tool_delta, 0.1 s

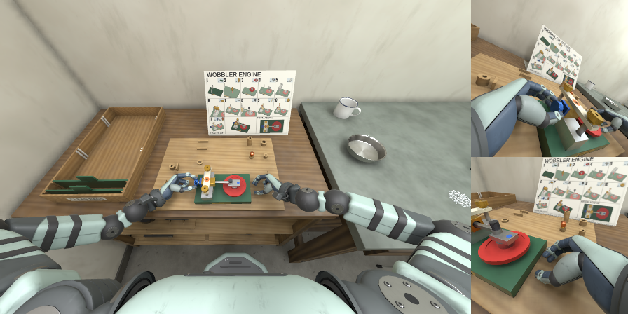R 81 568 280, -72 70 -1, -1 0 100, 26, tips 12 20 105, 20 58 105, 5 58 105, -8 34 56. L -152 520 276, 99 14 5, 5 0 -100, 17, tips 13 -24 104, 20 -54 106, 5 -54 105, -8 -36 47. Base. Head 0 53. Camera 596, 0 80 61, 100 0 0

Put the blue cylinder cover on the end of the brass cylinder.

R499501501500500500502t500500500i500500500m500504502r500500500 L500500504501500500485t501488497i499507498m500505498r500500500 B500500500
